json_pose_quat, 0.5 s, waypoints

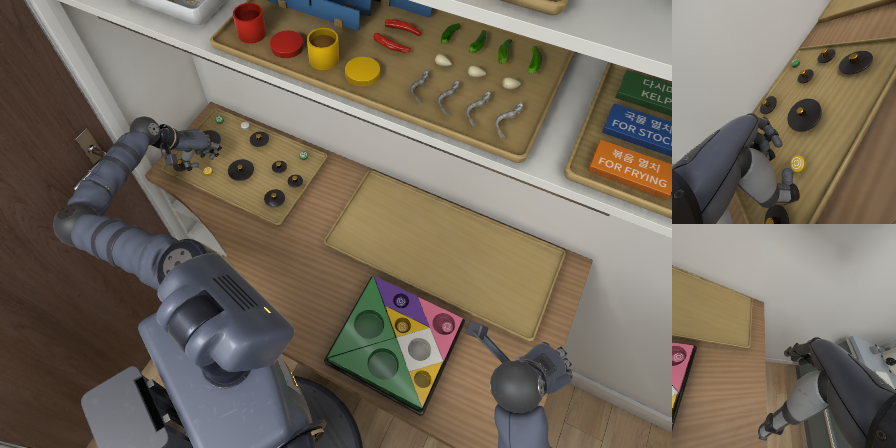R 492 -260 1077, 0 0 -100, 100 0 0, 96, tips 15 -12 123, 21 106 124, 4 106 125, -13 107 122, -28 104 102. L 240 698 870, 1 -1 -100, -100 0 -1, 20, tips 17 -22 107, 17 -71 107, 6 -44 74, -10 -40 66, -22 -39 60. Base. Camera 91 -295 2043, 26 44 -86, 84 -55 -3
{"right": {"position": [0.492, -0.260, 1.077], "rotation": [0.000, 0.707, 0.707, 0.000], "gripper": 0.096, "thumb": [0.015, -0.012, 0.123], "index": [0.021, 0.106, 0.124], "middle": [0.004, 0.106, 0.125], "ring": [-0.013, 0.107, 0.122], "little": [-0.028, 0.104, 0.102]}, "left": {"position": [0.240, 0.698, 0.870], "rotation": [0.000, 0.708, -0.706, 0.005], "gripper": 0.020, "thumb": [0.017, -0.022, 0.107], "index": [0.017, -0.071, 0.107], "middle": [0.006, -0.044, 0.074], "ring": [-0.010, -0.040, 0.066], "little": [-0.022, -0.039, 0.060]}, "base": [0.000, 0.000, 0.000]}

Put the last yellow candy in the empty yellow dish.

{"left": {"position": [0.240, 0.699, 0.828], "rotation": [0.001, 0.705, -0.709, -0.001], "thumb": [0.017, -0.023, 0.107], "index": [0.017, -0.071, 0.108], "ring": [-0.010, -0.040, 0.065], "little": [-0.021, -0.039, 0.060]}}
